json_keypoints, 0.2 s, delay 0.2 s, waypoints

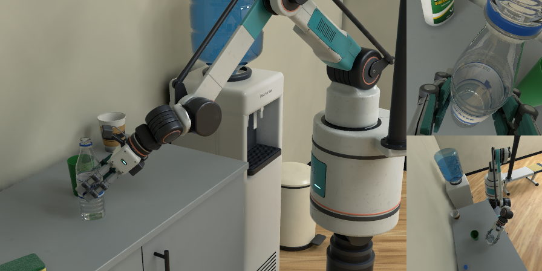R 848 272 88, 73 -22 -64, -29 -96 0, 57. Camera 825 1665 745, -17 -91 -36, -98 20 -3
{"arm": {"points": [760.1, 298.6, 165.2, 859.1, 309.3, 88.1, 837.1, 235.6, 87.9]}}

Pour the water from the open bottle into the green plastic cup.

{"arm": {"points": [758.3, 297.1, 184.0, 856.3, 305.1, 106.6, 836.1, 237.1, 106.5]}}
